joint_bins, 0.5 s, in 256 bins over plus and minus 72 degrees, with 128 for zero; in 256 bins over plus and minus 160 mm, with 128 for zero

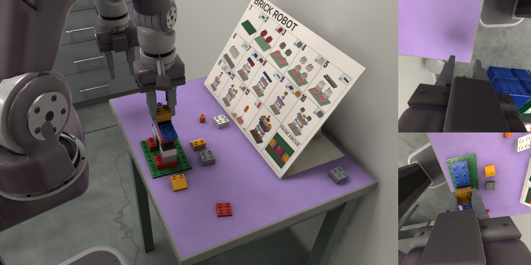R joints -28 29 9 125 0 16 -48, 338 -39 142, 1 0 -100, 97 -24 0, 30. L joints -4 12 36 117 1 15 -100, 338 168 134, 0 0 -100, -97 22 0, 41. Torso joints 750. Base. Camera 40 -610 649, 43 61 -67, 83 -56 2

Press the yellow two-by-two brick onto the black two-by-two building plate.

128 128 128 128 128 128 128 0 128 128 128 128 128 128 128 112 128 128 128 128
